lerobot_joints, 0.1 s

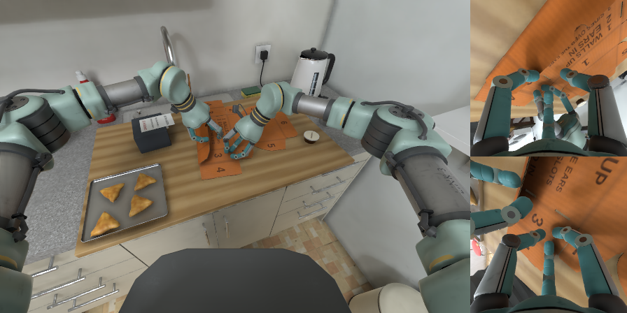R joints 85 20 -93 72 -87 72 -74, 568 15 53, -7 54 -84, 12 -83 -55, 15, tips 0 -14 147, 15 7 148, -13 8 147. L joints 90 29 -91 82 -107 75 29, 615 83 92, 21 -37 -91, 98 2 21, 41, tips 0 30 147, 22 -13 145, -26 -15 147. Torso joints 402. Base. Head 0 47. Camera 100 1 527, 68 0 -73, 0 -100 0
{"right_j1.pos": 85.0, "right_j2.pos": 20.3, "right_j3.pos": -93.5, "right_j4.pos": 72.4, "right_j5.pos": -86.9, "right_j6.pos": 72.1, "right_j7.pos": -73.7, "right_grip.pos": 11, "right_thumb_x.pos": 0.0, "right_thumb_y.pos": -14.5, "right_thumb_z.pos": 146.7, "right_index_x.pos": 15.0, "right_index_y.pos": 6.9, "right_index_z.pos": 148.2, "right_middle_x.pos": -12.9, "right_middle_y.pos": 8.4, "right_middle_z.pos": 147.2, "left_j1.pos": 89.7, "left_j2.pos": 29.5, "left_j3.pos": -91.3, "left_j4.pos": 81.9, "left_j5.pos": -107.2, "left_j6.pos": 75.4, "left_j7.pos": 29.1, "left_grip.pos": 29, "left_thumb_x.pos": 0.0, "left_thumb_y.pos": 30.0, "left_thumb_z.pos": 146.9, "left_index_x.pos": 21.6, "left_index_y.pos": -13.1, "left_index_z.pos": 144.6, "left_middle_x.pos": -25.6, "left_middle_y.pos": -14.8, "left_middle_z.pos": 146.6, "t1.pos": 401.6, "forward.pos": 0.0, "left.pos": 0.0, "turn_left.pos": 0.0, "pan.pos": 0.0, "tilt.pos": 46.9}

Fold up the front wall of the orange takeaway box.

{"right_j1.pos": 84.1, "right_j2.pos": 19.6, "right_j3.pos": -93.9, "right_j4.pos": 71.0, "right_j5.pos": -86.8, "right_j6.pos": 72.2, "right_j7.pos": -74.6, "right_grip.pos": 22, "right_thumb_x.pos": 0.0, "right_thumb_y.pos": -14.3, "right_thumb_z.pos": 146.6, "right_index_x.pos": 21.9, "right_index_y.pos": 16.0, "right_index_z.pos": 151.5, "right_middle_x.pos": -17.3, "right_middle_y.pos": 21.7, "right_middle_z.pos": 151.0, "left_j1.pos": 88.7, "left_j2.pos": 28.9, "left_j3.pos": -91.4, "left_j4.pos": 81.1, "left_j5.pos": -107.5, "left_j6.pos": 74.3, "left_j7.pos": 29.4, "left_grip.pos": 35, "left_thumb_x.pos": 0.0, "left_thumb_y.pos": 29.8, "left_thumb_z.pos": 146.2, "left_index_x.pos": 35.0, "left_index_y.pos": -18.6, "left_index_z.pos": 149.2, "left_middle_x.pos": -25.1, "left_middle_y.pos": -14.5, "left_middle_z.pos": 146.6, "t1.pos": 400.9, "forward.pos": 0.0, "left.pos": 0.0, "turn_left.pos": 0.0, "pan.pos": -0.2, "tilt.pos": 46.9}
